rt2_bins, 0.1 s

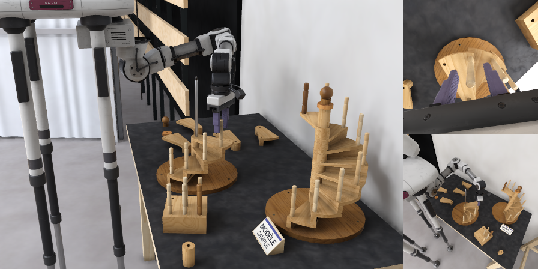R 499 -341 231, 1 -1 -100, -70 -71 0, 45. Base. Camera 118 -1687 746, 21 91 -36, 97 -23 0

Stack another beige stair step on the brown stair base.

0 128 128 129 128 128 128 59 128 128 128
